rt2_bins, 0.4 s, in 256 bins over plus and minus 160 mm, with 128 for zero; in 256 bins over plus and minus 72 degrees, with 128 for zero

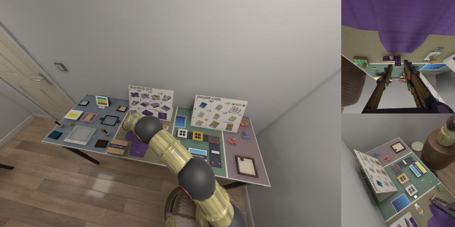R 451 378 61, 11 -71 -69, 99 14 2, 35. Base. Camera 51 214 927, 61 11 -79, 18 -98 0

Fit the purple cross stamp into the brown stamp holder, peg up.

0 130 116 116 128 128 128 187 128 128 128
